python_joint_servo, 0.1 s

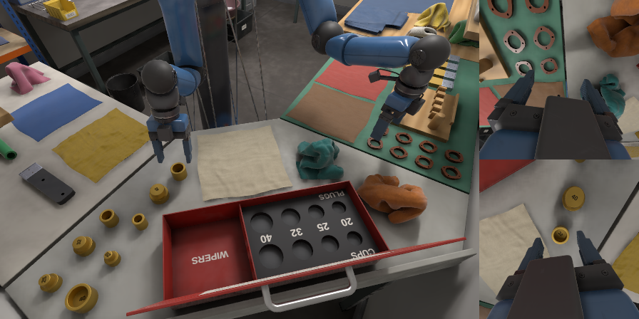R joints 43 -10 137 1 -112 -1, 306 -421 83, 20 -17 -97, -66 -75 0, 68. L joints -12 39 74 0 -113 12, 630 100 106, 0 0 -100, 0 -100 0, 94. Torso joints 615. Base. Camera 782 -570 625, -50 40 -77, 64 77 -2
right.servo_j([0.743, -0.179, 2.399, 0.010, -1.956, -0.019])
right.gripper.move(0.068)
left.servo_j([-0.206, 0.675, 1.299, 0.000, -1.974, 0.206])
left.gripper.move(0.094)
torso.move(0.615)
base.move(0.000, 0.000, 0.000)

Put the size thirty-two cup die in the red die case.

right.servo_j([0.738, -0.167, 2.355, -0.001, -1.961, 0.008])
left.servo_j([-0.206, 0.675, 1.298, 0.000, -1.973, 0.206])
